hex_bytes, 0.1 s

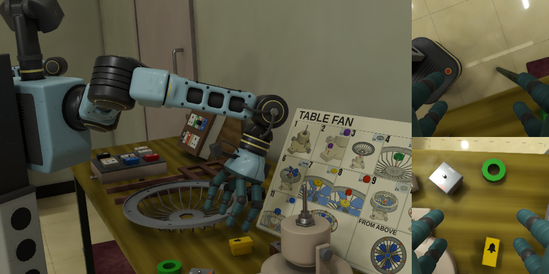R 19 375 900, -42 89 -19, -44 -2 90, 78, tips 19 -47 131, 19 47 131, -19 46 131, -19 -47 131. L -585 331 1681, -26 97 -2, -7 0 100, 77, tips 19 47 131, 19 -46 131, -19 -47 131, -19 47 131. Base. Camera 481, -1 23 97, 100 6 0

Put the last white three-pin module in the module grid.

8A76E18898567FA75F4DC8008008008008008008008008008008008008008008008008008004F9800800800800800800800800800800800800800800800
